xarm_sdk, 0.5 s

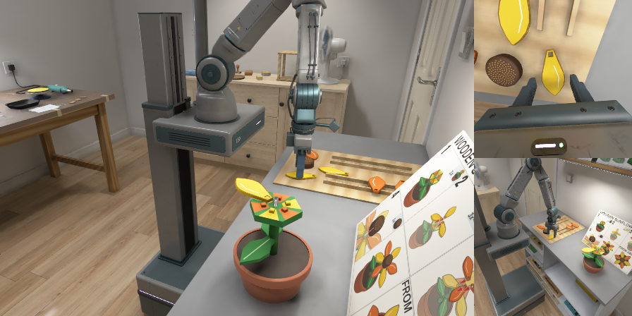R 390 -99 34, 0 1 -100, 27 -96 -1, 60. Base. Camera 554 -963 460, -36 84 -41, 92 40 0
arm.set_servo_cartesian([389.8, -99.2, 34.0, -179.5, -0.2, 15.4])
arm.set_gripper_position(464)
base.move(0.0, 0.0, 0.0)

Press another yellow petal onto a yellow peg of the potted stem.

arm.set_servo_cartesian([390.0, -99.1, 18.6, -179.6, -0.4, 15.6])
arm.set_gripper_position(205)
